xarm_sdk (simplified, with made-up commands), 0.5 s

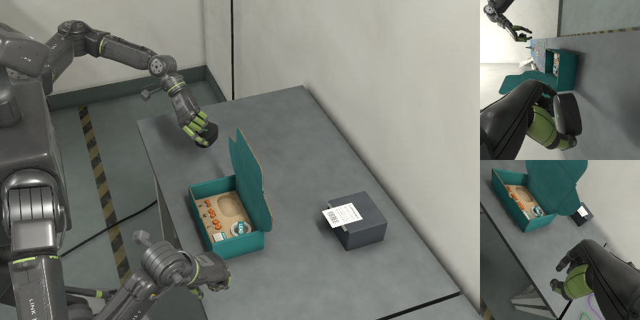R 348 -367 134, 0 0 -100, 90 44 0, 7, tips 15 31 124, 15 62 125, 6 44 74, -10 40 66, -21 39 59. L 495 165 115, 64 -21 -74, 32 95 0, 51, tips 15 -2 124, 15 -91 125, 6 -44 64, -10 -41 57, -22 -41 52. Base. Camera 194 -1085 1165, 23 71 -67, 95 -31 0
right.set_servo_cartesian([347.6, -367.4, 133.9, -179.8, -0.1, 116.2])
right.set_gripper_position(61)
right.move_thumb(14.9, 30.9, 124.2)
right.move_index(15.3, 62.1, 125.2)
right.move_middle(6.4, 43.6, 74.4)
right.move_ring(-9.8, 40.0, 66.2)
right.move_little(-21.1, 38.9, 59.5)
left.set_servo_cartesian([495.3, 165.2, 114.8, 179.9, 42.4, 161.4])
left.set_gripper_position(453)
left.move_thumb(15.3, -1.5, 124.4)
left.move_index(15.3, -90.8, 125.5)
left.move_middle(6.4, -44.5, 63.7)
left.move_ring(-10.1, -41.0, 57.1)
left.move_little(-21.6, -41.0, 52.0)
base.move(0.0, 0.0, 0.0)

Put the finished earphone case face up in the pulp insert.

right.set_servo_cartesian([347.3, -367.9, 133.8, -179.8, -0.1, 116.2])
right.set_gripper_position(59)
right.move_thumb(14.8, 30.5, 124.2)
right.move_index(15.2, 62.0, 125.2)
right.move_middle(6.3, 43.6, 74.5)
right.move_ring(-10.0, 40.1, 65.9)
right.move_little(-20.8, 38.9, 59.5)
left.set_servo_cartesian([478.1, 75.3, 146.0, 179.8, 42.3, 176.4])
left.set_gripper_position(321)
left.move_thumb(15.3, -10.1, 124.5)
left.move_index(15.5, -83.1, 125.8)
left.move_middle(6.4, -45.2, 62.5)
left.move_ring(-10.0, -42.4, 55.7)
left.move_little(-21.1, -40.7, 52.0)
base.move(0.1, -0.1, 0.0)
